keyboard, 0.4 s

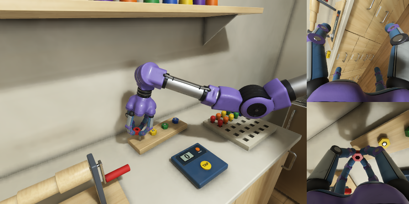R -93 425 609, -24 97 4, 77 22 -59, 27, tips 0 -22 178, 21 0 178, -1 25 178, -25 0 178. L -12 479 -189, -33 52 79, 94 22 25, 195, tips 0 110 179, 110 0 179, 0 -110 179, -110 0 179. Camera 519, -2 43 90, 100 4 0

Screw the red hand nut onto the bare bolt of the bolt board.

R> d11 r6 s7 q10 l9 x15 middle 1 0 0
